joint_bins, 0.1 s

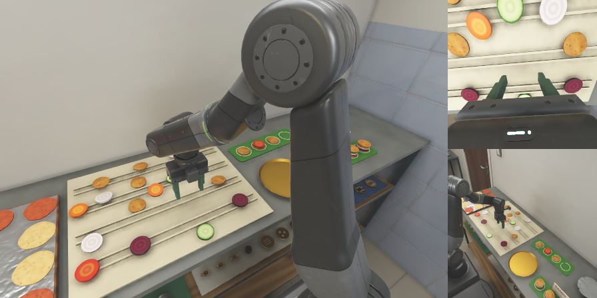R joints -23 32 92 0 56 23, 506 117 78, 0 0 -100, 0 -100 0, 66. Torso joints 411. Base. Camera 46 276 601, 69 -41 -60, -49 -87 3

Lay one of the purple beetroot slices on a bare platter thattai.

117 127 129 128 127 139 154 128 128 128 128
